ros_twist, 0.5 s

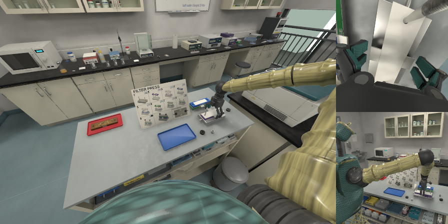R 670 -524 54, -1 0 -100, -98 -19 1, 112. Base. Head -14 44. Camera 130 -21 687, 70 -17 -69, -24 -97 0

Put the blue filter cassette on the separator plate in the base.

twist: {linear: {x: 0.157, y: 0.032, z: 0.075}, angular: {x: 0.00, y: 0.00, z: 0.02}}
gripper: {position: 0.112}
cmd_vel: {linear: {x: 0.000, y: 0.000}, angular: {z: 0.000}}
head: {pan: 0.00, tilt: 0.00}
